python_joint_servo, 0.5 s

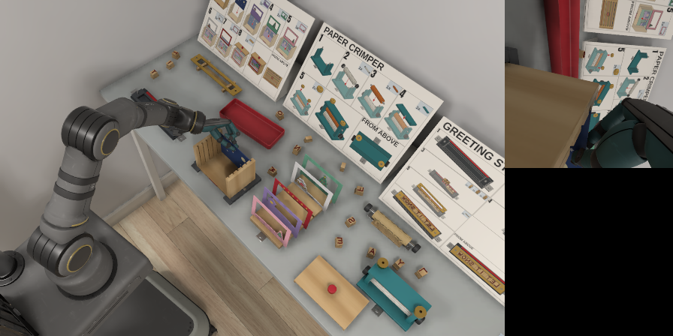R joints -7 38 7 100 -90 58 69, 561 -60 107, -8 -78 -62, 99 -15 6, 0, tips 13 32 105, 14 44 106, 5 37 60. Torso joints 543. Base. Camera 55 -513 1079, 42 32 -85, 61 -79 1
arm.servo_j([-0.121, 0.655, 0.129, 1.745, -1.569, 1.013, 1.200])
arm.gripper.move(0.000)
arm.move_thumb(0.013, 0.032, 0.105)
arm.move_index(0.014, 0.044, 0.106)
arm.move_middle(0.005, 0.037, 0.060)
torso.move(0.543)
base.move(0.000, 0.000, 0.000)

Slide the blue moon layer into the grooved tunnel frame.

arm.servo_j([-0.119, 0.639, 0.132, 1.746, -1.557, 1.014, 1.182])
arm.gripper.move(0.006)
arm.move_thumb(0.013, 0.027, 0.105)
arm.move_index(0.012, 0.055, 0.106)
arm.move_middle(0.005, 0.037, 0.062)
